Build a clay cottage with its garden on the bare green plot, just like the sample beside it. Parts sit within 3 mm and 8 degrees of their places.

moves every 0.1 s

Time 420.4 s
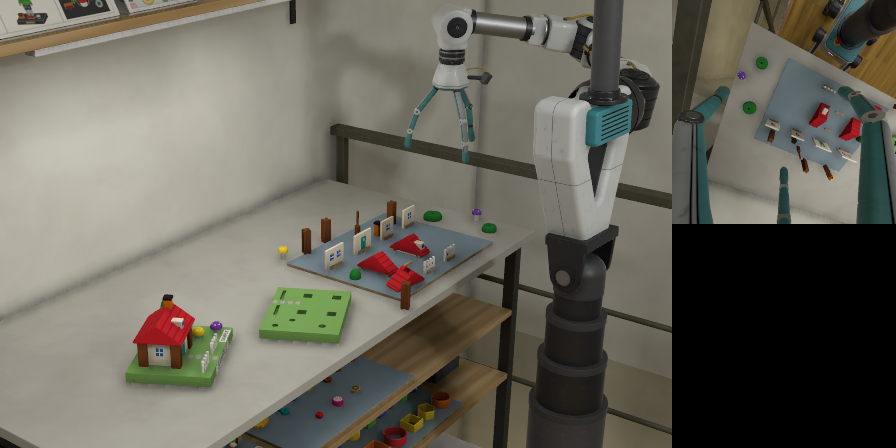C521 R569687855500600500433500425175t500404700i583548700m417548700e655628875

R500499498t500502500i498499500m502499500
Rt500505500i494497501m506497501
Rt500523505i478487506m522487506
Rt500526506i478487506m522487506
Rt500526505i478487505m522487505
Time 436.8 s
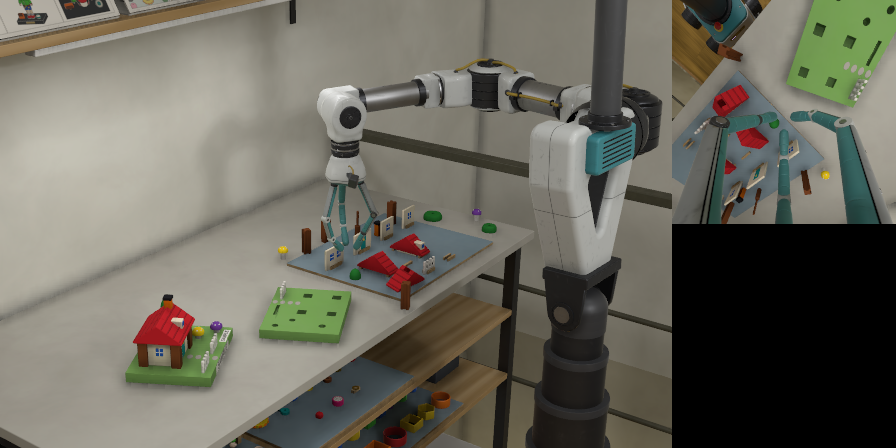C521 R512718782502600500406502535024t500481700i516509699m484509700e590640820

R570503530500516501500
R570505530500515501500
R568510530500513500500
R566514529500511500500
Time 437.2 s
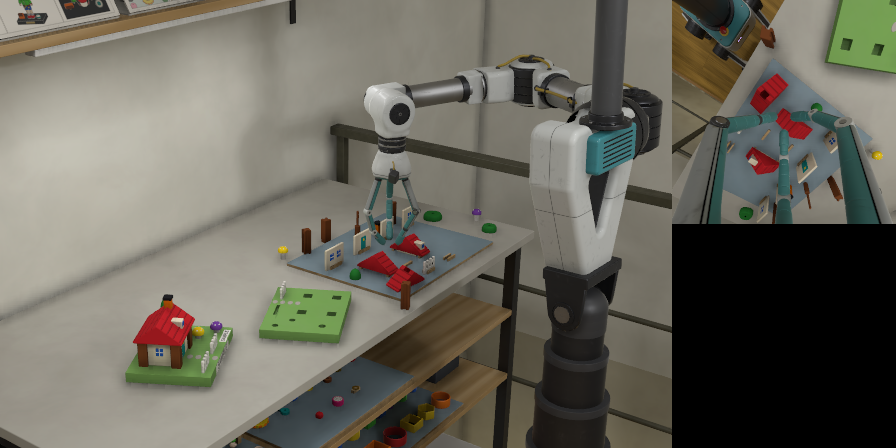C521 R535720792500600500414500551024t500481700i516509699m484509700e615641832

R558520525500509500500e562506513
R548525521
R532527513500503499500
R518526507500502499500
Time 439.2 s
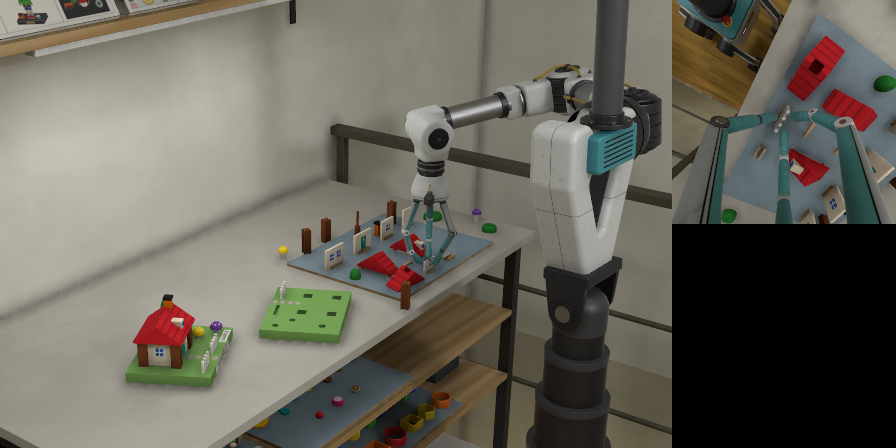C521 R554736802500600500420500560024t500481700i516509699m484509700e635647835

hold
R500500499
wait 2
Rt500505500i496498500m505497500
hold
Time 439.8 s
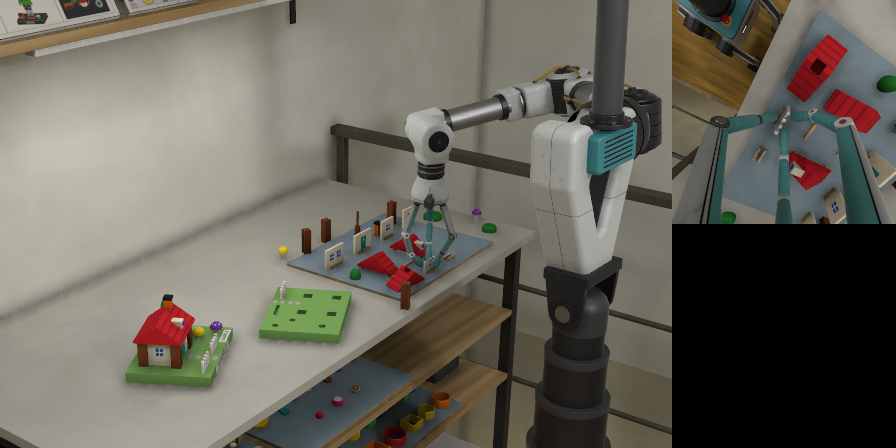C521 R554737802500600500420500560022t500482700i515509699m485509700e635648835

Rt500505500i496498500m505497500
Rt500505500i496498500m505497500
Rt500505500i496498500m505497500
Rt500505500i496498500m505497500
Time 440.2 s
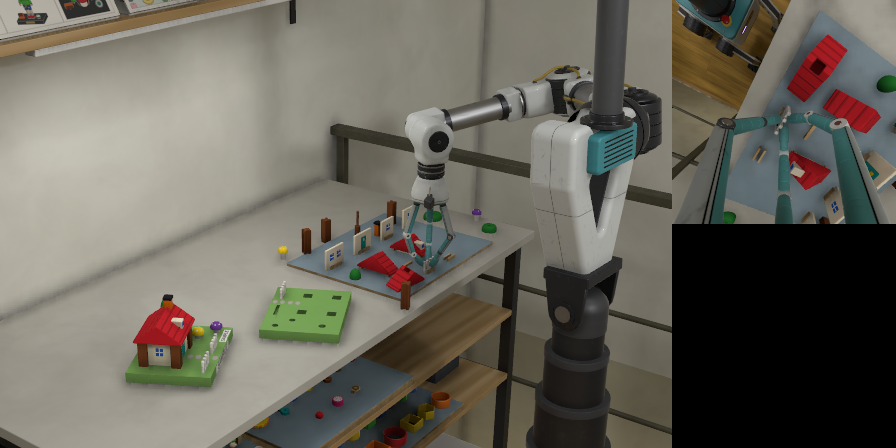C521 R554737802500600500420500560009t500489700i510506699m491505700e635648835

Rt500501500i496497500m501499500
Rt500502499i499499499m503498498
Rt500507497i494496497m508495496
Rt500511496i492494496m511492495
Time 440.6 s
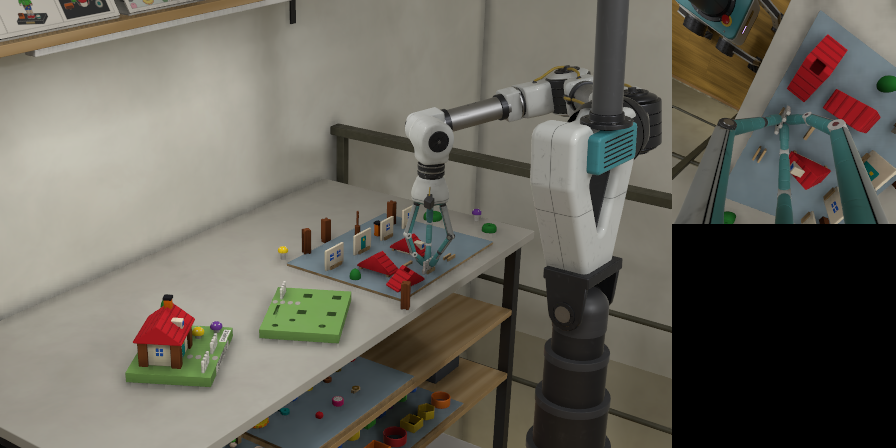C521 R554737802500600500420500560005t500490700i507505699m494505699e635648835

R500494499t500509497i491494496m510493496
R500484498
R494472494500503500500
R483463486500507500500i493495497
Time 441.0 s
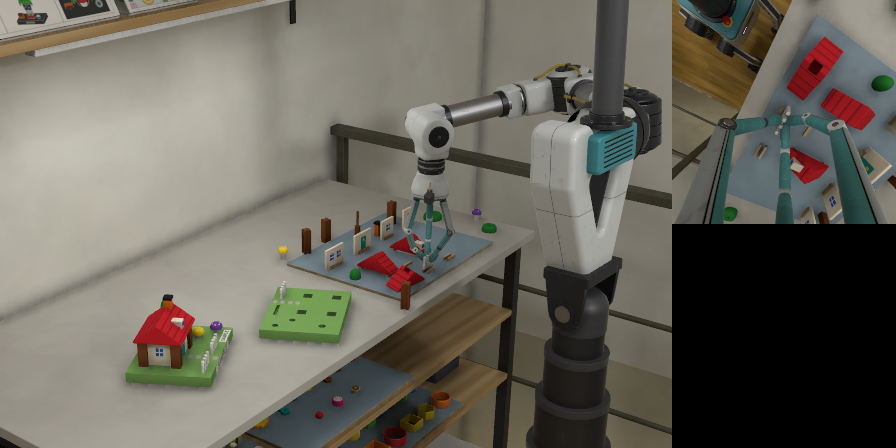C521 R554733801500600500420500560002t500491699i506504698m496504699e635646835

R468462476500517500500
R453467467500528500500e447488491
R445475462500540499500e437491486
R443483460500548500500e436494482
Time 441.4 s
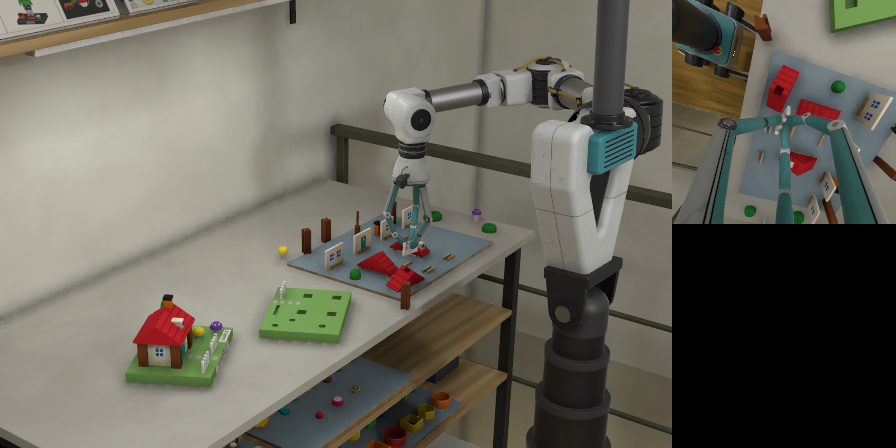C521 R541722792500600500440500580002t500491699i506504698m496504699e619642833

R446488462500552500500
R450493464501554501500
R453494467501555501500
R455497468501555501500
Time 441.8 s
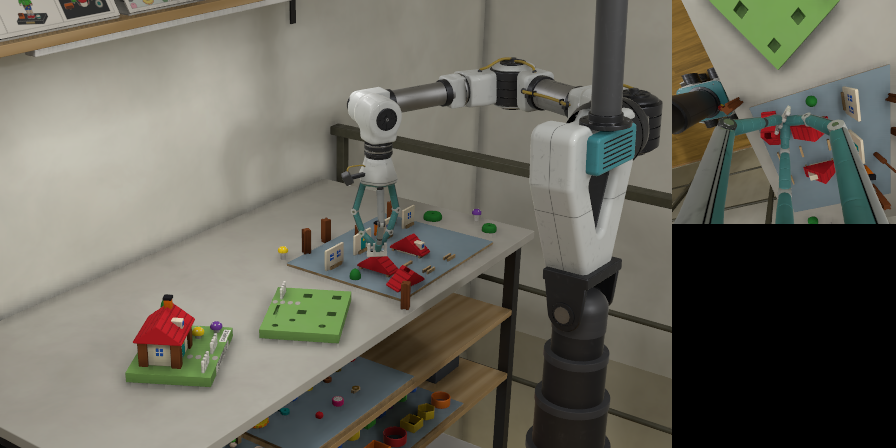C521 R525719781501600500490500599002t500491699i506504698m496504699e599642825

R456498469500555500500
R456499469500555501500
R456499469500555501500
R455500468501555501500m507492496
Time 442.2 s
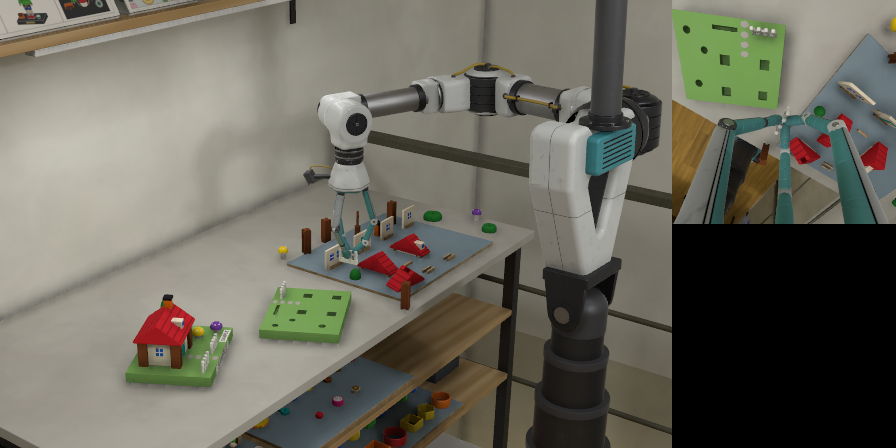C521 R510719771501600500552500585002t500491699i506504698m496504699e584643815

R453502466500555501500
R450504464500555501500
R447507462500553501500
R444511461501549501500
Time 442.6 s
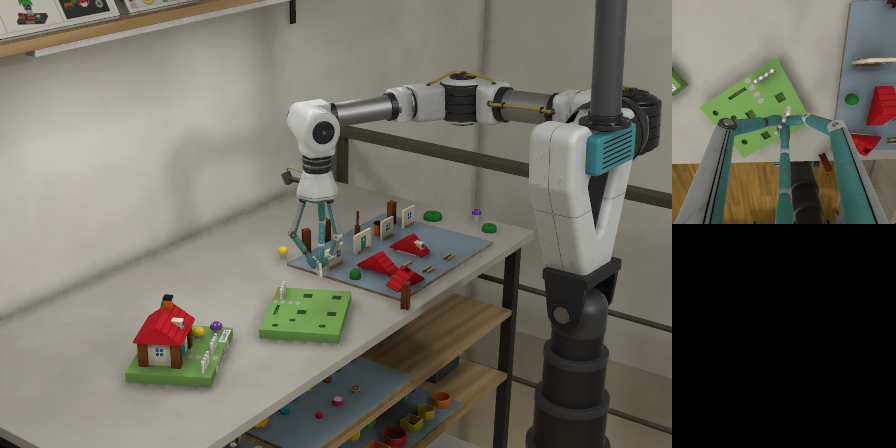C521 R491720758501600499596500529002t500491699i506504698m496504699e569644801

R447516462501541501500
R454522467501530501500
R467525476501519501500
R480525486
